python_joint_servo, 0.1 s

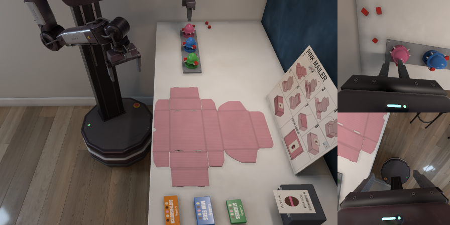R joints 3 -2 -36 110 -1 -113 37, 376 0 985, 0 0 -100, 0 -100 0, 110. L joints -22 114 -87 109 19 4 -23, 19 556 913, 0 0 -100, 90 -44 0, 23. Torso joints 869. Base. Camera 1199 -263 1698, -57 33 -75, 50 86 -1
right.servo_j([0.045, -0.042, -0.627, 1.912, -0.018, -1.974, 0.644])
right.gripper.move(0.110)
left.servo_j([-0.383, 1.985, -1.518, 1.907, 0.335, 0.066, -0.409])
left.gripper.move(0.023)
torso.move(0.869)
base.move(0.000, 0.000, 0.000)

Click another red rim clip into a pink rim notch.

right.servo_j([0.046, -0.042, -0.629, 1.912, -0.018, -1.975, 0.646])
left.servo_j([-0.359, 1.954, -1.532, 1.708, 0.331, 0.228, -0.284])
left.gripper.move(0.034)
